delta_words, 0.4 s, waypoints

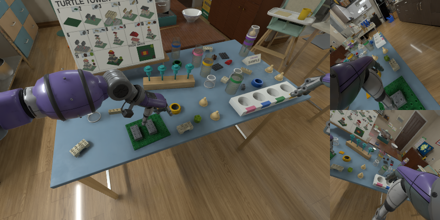R 370 292 228, 0 100 0, -8 0 100, 96, tips 15 -12 123, 21 106 124, 4 106 125, -13 107 122. L -29 473 329, 1 100 -3, -92 0 -39, 69, tips 15 10 124, 17 -104 124, 6 -43 79, -10 -40 66. Base. Head 0 52. Camera 1314, 0 79 61, 100 0 0

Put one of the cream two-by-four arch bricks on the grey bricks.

R down 1 tipaway 0t500500500i500500500m500500500r500500500 L right 6 down 1 tipaway 0 close 3t500496501i498506501m500500495r500500500 B500500500 E499499
